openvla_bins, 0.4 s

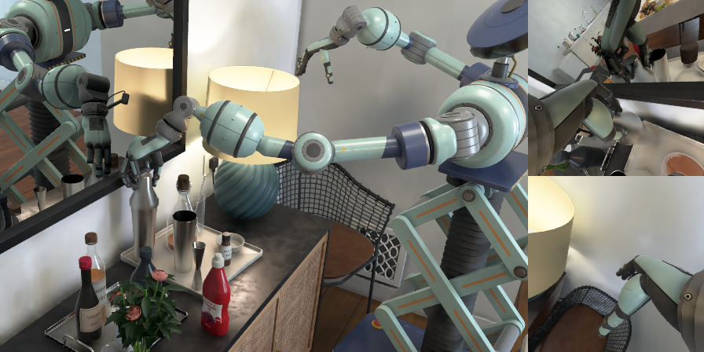R 160 -316 1815, -8 90 42, -80 -31 52, 96, tips 15 -12 123, 21 106 124, 4 106 125, -13 107 122. L -300 17 1420, -6 92 38, 94 -7 32, 31, tips 17 -22 125, 24 -65 125, 5 -70 124, -10 -43 56. Camera 862, 8 -90 -42

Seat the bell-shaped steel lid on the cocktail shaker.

128 128 128 128 128 128 255 128 128 128 128 128 128 128 128 128 128 128 128 129 120 124 128 128 128 94 129 131 128 128 125 128 128 124 128 128 128 128
